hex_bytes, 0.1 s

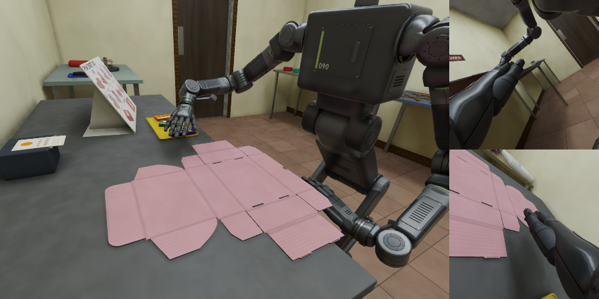R -127 335 769, -2 94 -34, -4 -34 -94, 30, tips 55 104 74, 27 144 97, 4 153 102, -18 145 98, -40 123 85. L 315 473 572, -45 64 62, 38 77 -52, 30, tips 55 -104 74, 27 -144 97, 4 -154 102, -18 -145 97, -40 -123 85. Base. Camera 1143, 2 43 90, 100 -5 0

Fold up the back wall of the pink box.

7EE7F48127FB8077E5B0380080080080080080080080080080080080080080080072D7668447FE7E77F3AE9800800800800800800800800800800800800800800800800800800
